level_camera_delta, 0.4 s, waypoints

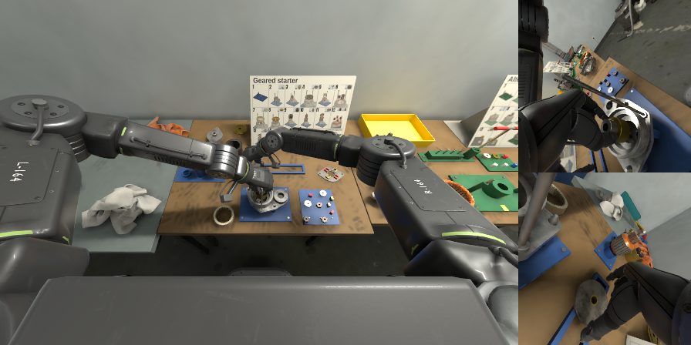R -33 585 425, 0 98 18, -100 0 0, 59, tips 13 -10 103, 13 89 104, 5 36 62, -9 33 56, -18 33 51. L 9 502 266, 0 98 17, -100 0 0, 11, tips 13 -22 104, 13 -54 105, 5 -38 53, -9 -36 47, -18 -35 43. Base. Head 0 56. Camera 619, 0 83 56, 100 0 0

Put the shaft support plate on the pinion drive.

R500500500500500500500t500499500i501501500m500500500r500500501l500500500 L499514500500500499489t501480494i503519493r500500500l500500500 B500500500 E500499
